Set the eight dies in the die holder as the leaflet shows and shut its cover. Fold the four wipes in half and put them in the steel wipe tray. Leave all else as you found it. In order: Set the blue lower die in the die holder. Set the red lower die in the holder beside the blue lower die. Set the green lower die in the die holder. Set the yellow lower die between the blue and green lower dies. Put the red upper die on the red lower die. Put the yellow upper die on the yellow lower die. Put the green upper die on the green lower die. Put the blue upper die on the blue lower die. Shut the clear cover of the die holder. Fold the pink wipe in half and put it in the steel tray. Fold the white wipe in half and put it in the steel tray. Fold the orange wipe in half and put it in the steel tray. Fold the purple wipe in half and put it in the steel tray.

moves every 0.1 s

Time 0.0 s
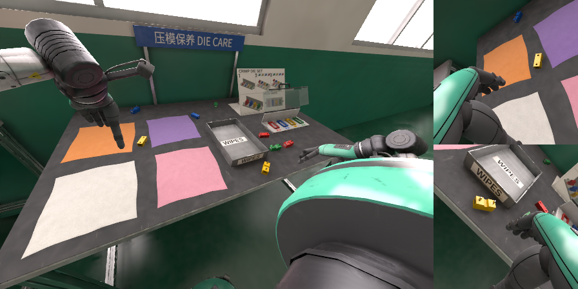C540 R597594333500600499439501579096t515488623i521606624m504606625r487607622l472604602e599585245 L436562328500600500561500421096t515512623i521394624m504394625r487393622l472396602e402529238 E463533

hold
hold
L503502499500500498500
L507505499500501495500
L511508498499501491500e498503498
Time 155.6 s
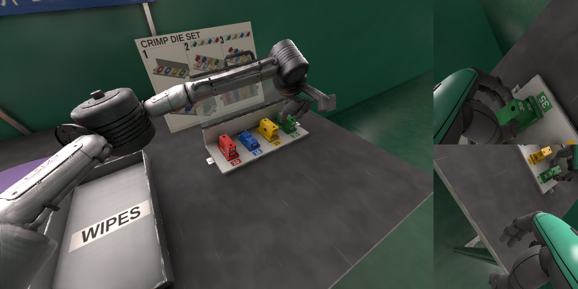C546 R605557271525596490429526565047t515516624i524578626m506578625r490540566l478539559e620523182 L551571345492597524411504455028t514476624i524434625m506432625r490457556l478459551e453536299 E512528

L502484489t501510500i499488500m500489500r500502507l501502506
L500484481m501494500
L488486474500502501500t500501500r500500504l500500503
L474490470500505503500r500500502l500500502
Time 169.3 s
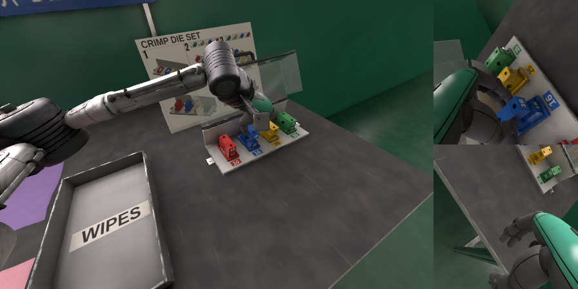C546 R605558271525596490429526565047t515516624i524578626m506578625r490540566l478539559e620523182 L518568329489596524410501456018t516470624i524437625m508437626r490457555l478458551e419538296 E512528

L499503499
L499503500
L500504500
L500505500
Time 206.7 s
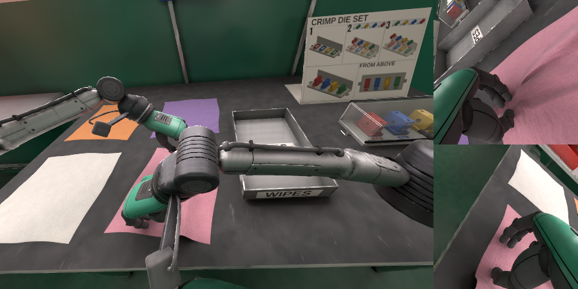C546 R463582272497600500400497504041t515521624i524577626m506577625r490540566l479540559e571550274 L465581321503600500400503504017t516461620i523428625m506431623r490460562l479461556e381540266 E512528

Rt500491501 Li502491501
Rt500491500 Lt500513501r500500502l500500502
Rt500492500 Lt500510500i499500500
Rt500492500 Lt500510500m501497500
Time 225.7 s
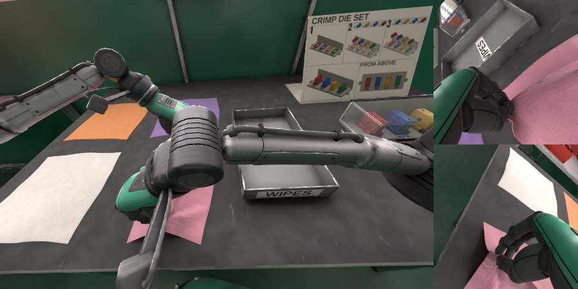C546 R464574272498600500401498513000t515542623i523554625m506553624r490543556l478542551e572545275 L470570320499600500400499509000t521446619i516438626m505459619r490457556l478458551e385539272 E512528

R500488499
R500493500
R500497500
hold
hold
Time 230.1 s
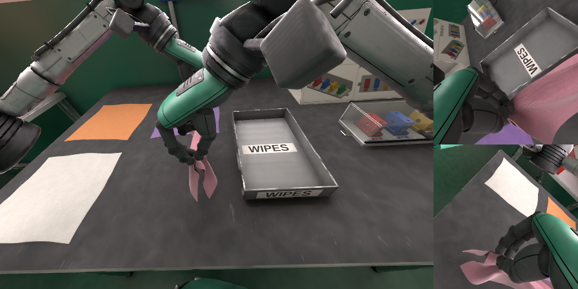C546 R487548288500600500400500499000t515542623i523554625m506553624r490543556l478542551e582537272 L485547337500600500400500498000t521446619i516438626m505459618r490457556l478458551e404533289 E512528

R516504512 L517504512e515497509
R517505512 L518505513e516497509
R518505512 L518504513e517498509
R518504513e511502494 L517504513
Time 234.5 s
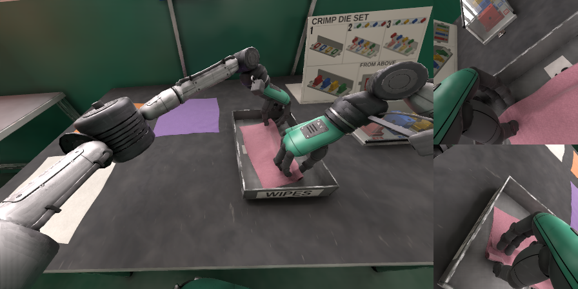C546 R542579299511599500401511499018t515530625i523563626m506563626r490540566l478540558e612551242 L541578349505600500400505498021t515472624i524436625m507435625r490460566l478460558e450541299 E512528

R509499500500500494500 L507499500500500495500l500500501
R509498499 L507498499500500497500
R506494499l501500501 L505494499
R503488500500500502500 L502489500500500501500
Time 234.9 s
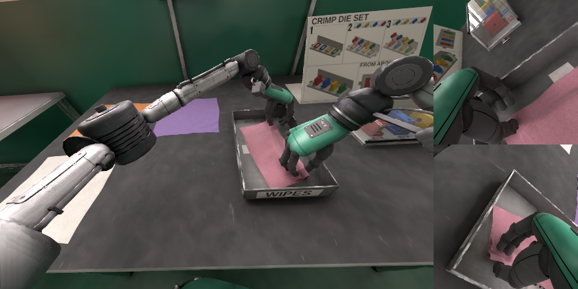C546 R546578299517599500401517499017t515531625i523562626m506563626r490540566l478540559e612550242 L544577348510600500400510499019t515470625i524436625m506436626r490460566l478460559e451542299 E512528

R499482500500500504500 L498482500500500503500
R496478499500500506500 L496478500500500505500
R494476499500500508500 L494475500500500506500
R493477500500500509500e501495501 L493476499500500506500
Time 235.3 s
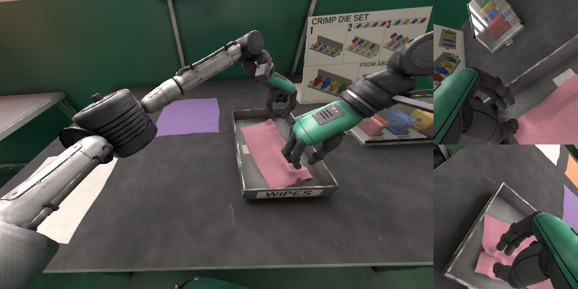C546 R544570299508600500400508499017t515531625i523562626m506563626r490540566l479540559e612549242 L543569349504600500400504499019t515470625i524436625m506436626r490460566l478460559e453536299 E512528

R493480500500500508500 L492480499500500504500
R494484500500500505500 L492484500
R496491500500500503500
L498496500
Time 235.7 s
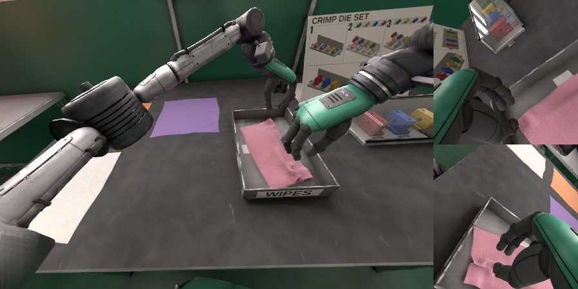C546 R541563299500600500400500499017t515531625i523562626m506563626r490540566l479540559e612547243 L540562349500600500400500498019t515470625i524436625m506436626r490460566l478460559e453532299 E512528

hold
hold
B500501500
B498505500
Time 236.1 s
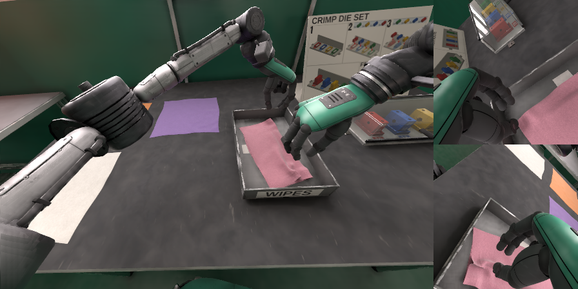C546 R541563299500600500400500499017t515531625i523562626m506563626r490540566l479540559e612547243 L539562348500600500400500499019t515470625i524436625m506436626r490460566l478460559e453532299 E512528

B495513500
R498499499 B492522500
B489531500
B485539500
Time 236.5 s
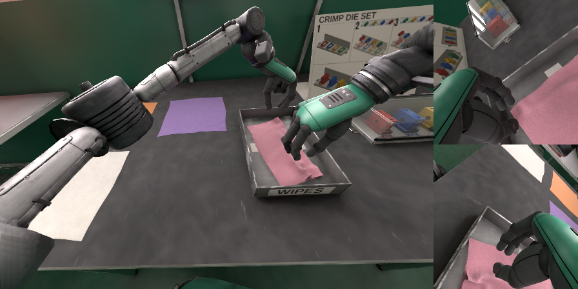C546 R541563299499600500400499499017t515531625i523562626m506563626r490540566l479540559e612547243 L539562348500600500400500499019t515470625i524436625m506436626r490460566l478460559e452532299 E512528

B483545500
L499499499 B481551500
B480555499
B479558499
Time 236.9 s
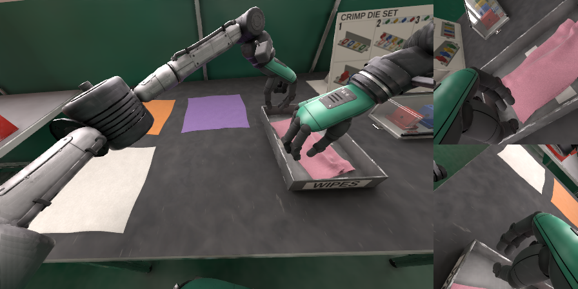C546 R541563299499600500400499499017t515531625i523562626m506563626r490540566l479540559e609547242 L540562348500600500400500499019t515470625i524436625m506436626r490460566l478460559e449532299 E512528

B478559500
B478558500
B479555499
B481552499
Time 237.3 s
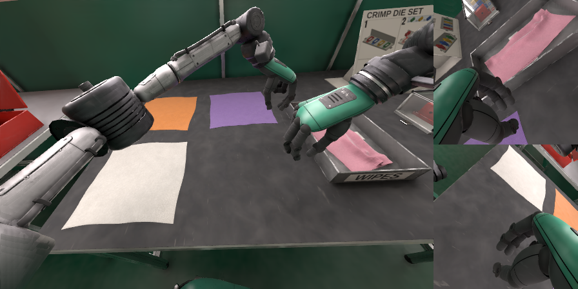C546 R541563299500600500400500499017t515531625i523562626m506563626r490540566l479540559e613547243 L540562349500600500400500498019t515470625i524436625m506436626r490460566l478460559e453532300 E512528

B483547500
B486540500
B488532500
B491524500
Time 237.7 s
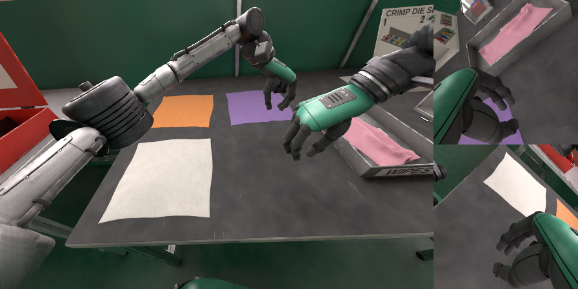C546 R541563299500600500400500499017t515531625i523562626m506563626r490540566l479540559e613547243 L540562348501600500400501498019t515470625i524436625m506436626r490460566l478460559e453532299 E512528

B495514500
hold
hold
hold
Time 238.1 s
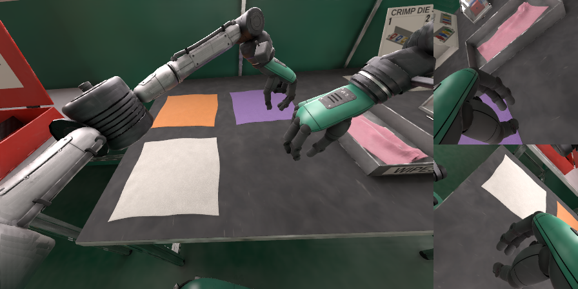C546 R541563299500600500400500499017t515531625i523562626m506563626r490540566l479540559e612547243 L540562348500600500400500498019t515470625i524436625m506436626r490460566l478460559e453532299 E512528

hold
hold
hold
hold
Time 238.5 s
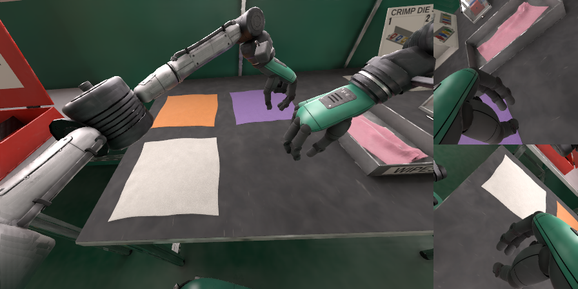C546 R541563299500600500400500499017t515531625i523562626m506563626r490540566l479540559e613547243 L540562348500600500400500499019t515470625i524436625m506436626r490460566l478460559e453532299 E512528

R490500497i500501500 L489500497t500501500i500499501m500499500
R477501495t500495500i500506500m500506500 L477501495t500506500i500494501m500493500
R464501493t500489500i500512500m500511500 L465501493t500512500i499488500m500488500
R458502491t500484500i500516500m500516500 L459502492t500516500i499484500m500484500
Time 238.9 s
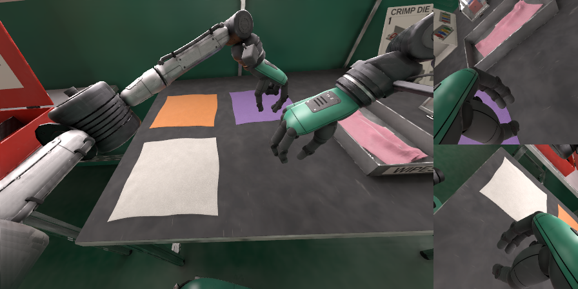C546 R533564298500600500400500499026t515526625i523567626m506568626r490540566l479540559e610548246 L531562347500600501400500498030t515475625i524431626m506430626r490460566l478460559e443535300 E512528

R456502490t500485500i500514500m500514500 L456502491t500513500m500488500
R456502490500500500500 L456502490i500493500e455505494
R456502490e481499522 L455502490
R456502490e479498521 L455502490499500501500
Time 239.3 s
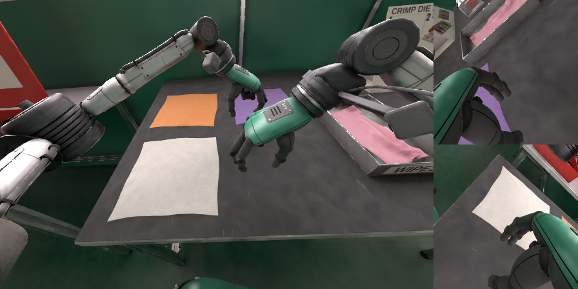C547 R514564293500600500400500498054t515512625i523581626m506582626r490540566l479540559e602549255 L513563343500600501400500498054t515488625i523419626m506419626r490460566l478460559e424537297 E512528

R456502491500500500500 L455501490
R456502490 L456502490
R456503490 L455503491
R457502491 L455503491
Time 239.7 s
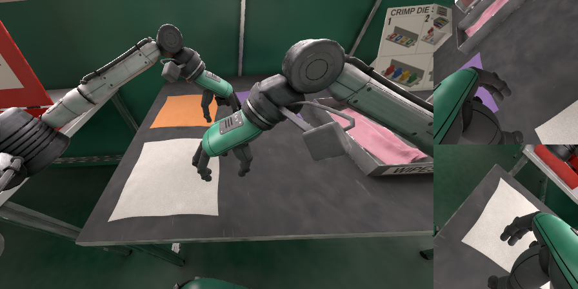C546 R496566289501600500400501498055t515512625i523581626m506582626r490540566l479540559e591549264 L494565339500600501400500498055t515488625i523418626m506418626r490460566l478460559e408540291 E512528

R457502491 L455502490
R456503490 L456503490
R456506490 L456505491
R458509491e468497513 L457509491e472497475
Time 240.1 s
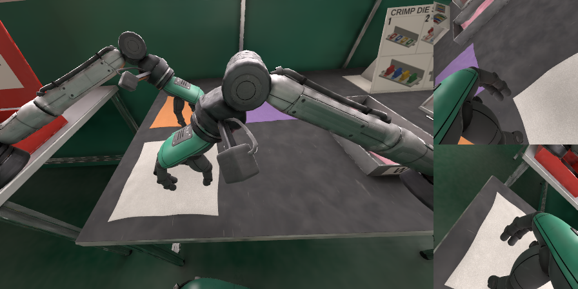C546 R480567286501600500400501498055t515512625i523581626m506582626r490540566l479540559e577548272 L478566335500600501400500498055t515488625i523418626m506418626r490460566l478460559e394541281 E512528

R461513492500499500500e470498511 L461513492
R466516493 L466516493
R479519495 L479519495
R492518498 L491518498
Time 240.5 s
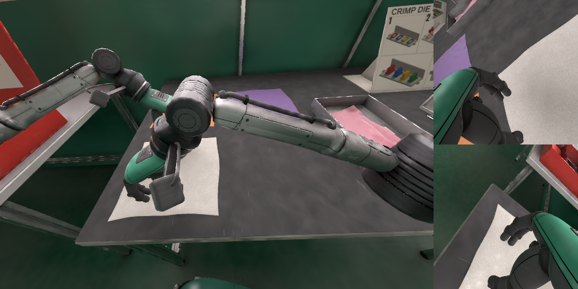C547 R464574283502600499400502497055t515512625i523581626m506582626r490540566l479540559e567549275 L462573332500600500400500498055t515488625i523418626m506418626r490460566l478460559e386540272 E512528

R499512500 L499512499
L500504500
R500500500
hold
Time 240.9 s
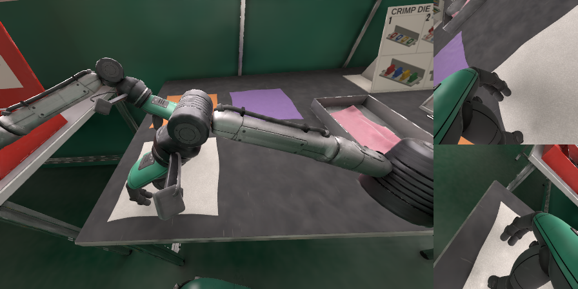C547 R463577283501600500400501497055t515512625i523581626m506582626r490540566l479540559e567550275 L461576331500600500400500498055t515488625i523418626m506418626r490460566l478460559e385541271 E512528

hold
hold
R500504500 L500504500
R500509499 L500509500
R500510500 L500510500
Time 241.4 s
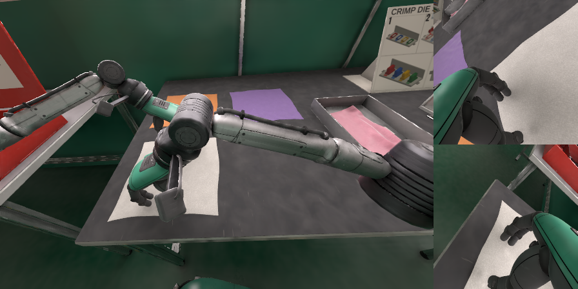C546 R463579282501600500400501497055t515512625i523581626m506582626r490540566l479540559e567551274 L461578332500600500400500498055t515488625i523418626m506418626r490460566l478460559e385542271 E512528

R500508500 L500508499
R500506500 L500506499
R500504499 L500504499
R500503500 L500503500
